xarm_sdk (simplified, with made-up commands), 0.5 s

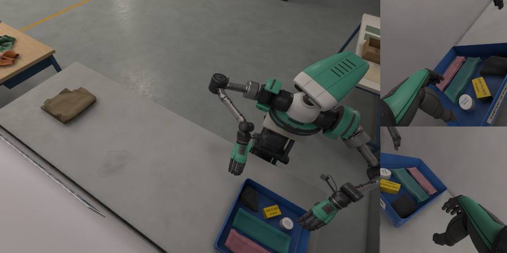R 503 -191 218, 15 4 -99, 95 26 15, 64, tips 15 7 125, 21 86 125, 4 86 125, -13 87 122, -28 89 109. L 562 183 193, 17 -8 -98, -86 47 -18, 88, tips 15 4 125, 21 -98 126, 4 -98 125, -13 -98 122, -28 -98 106. Base. Camera 999 -255 1161, -52 -24 -82, -48 87 5
right.set_servo_cartesian([503.3, -190.6, 218.4, 171.3, 0.2, 105.4])
right.set_gripper_position(566)
right.move_thumb(15.1, 7.3, 124.5)
right.move_index(20.9, 86.2, 125.5)
right.move_middle(4.3, 86.2, 125.2)
right.move_ring(-12.7, 86.8, 121.6)
right.move_little(-27.7, 89.2, 108.9)
left.set_servo_cartesian([561.5, 183.5, 193.3, -169.4, 0.7, -118.7])
left.set_gripper_position(776)
left.move_thumb(14.7, 4.5, 124.6)
left.move_index(20.9, -98.4, 125.7)
left.move_middle(3.8, -98.0, 125.3)
left.move_ring(-12.6, -98.5, 121.9)
left.move_little(-27.9, -98.1, 105.6)
base.move(0.0, 0.0, 0.0)

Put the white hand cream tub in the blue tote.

right.set_servo_cartesian([503.2, -190.6, 218.5, 171.3, 0.2, 105.4])
right.set_gripper_position(564)
right.move_index(20.9, 85.6, 125.5)
right.move_middle(4.3, 85.6, 125.2)
right.move_ring(-12.7, 86.2, 121.7)
left.set_servo_cartesian([530.6, 198.9, 240.1, -169.5, 0.5, -106.3])
left.set_gripper_position(846)
left.move_thumb(14.6, 9.5, 123.4)
left.move_index(21.0, -103.7, 124.6)
left.move_middle(3.8, -103.0, 125.4)
left.move_ring(-12.6, -103.5, 121.9)
left.move_little(-28.0, -102.3, 103.5)
base.move(0.2, 0.0, 0.0)
